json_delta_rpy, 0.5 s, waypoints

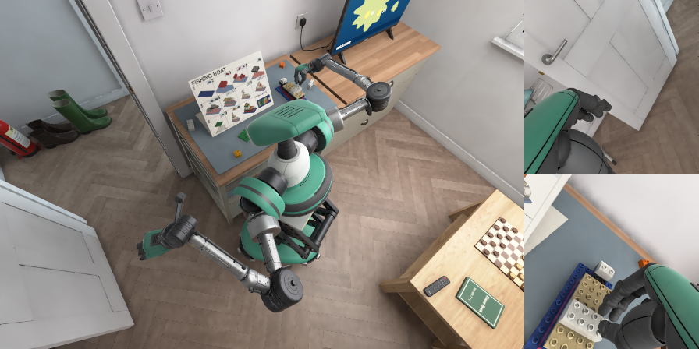R 329 -573 125, 0 -1 -100, 95 -30 1, 4, tips 15 38 124, 24 56 126, 6 56 126, -10 40 66, -21 39 60. L 245 500 266, 0 1 -100, -77 -64 0, 96, tips 15 12 123, 21 -106 124, 4 -106 125, -13 -107 122, -28 -104 102. Base. Camera -73 468 1054, 23 -41 -88, -83 -56 4

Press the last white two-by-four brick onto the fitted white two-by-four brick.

{"right": {"position": {"x": -38.7, "y": 54.8, "z": 11.2}, "rotation": {"roll": 0.4, "pitch": 0.4, "yaw": 0.2}, "grip": 0.28, "thumb": {"thumb_x": 0.0, "thumb_y": -14.0, "thumb_z": 0.0}, "index": {"index_x": 0.0, "index_y": 14.1, "index_z": 0.0}, "middle": {"middle_x": 0.0, "middle_y": 13.6, "middle_z": 0.0}, "ring": {"ring_x": -0.1, "ring_y": -0.2, "ring_z": -0.3}, "little": {"little_x": 0.2, "little_y": 0.0, "little_z": 0.0}}, "left": {"position": {"x": -0.2, "y": 0.4, "z": -0.4}, "rotation": {"roll": 0.1, "pitch": 0.0, "yaw": 0.0}}, "base": {"forward": 0.6, "left": 0.6, "turn_left": -0.1}}
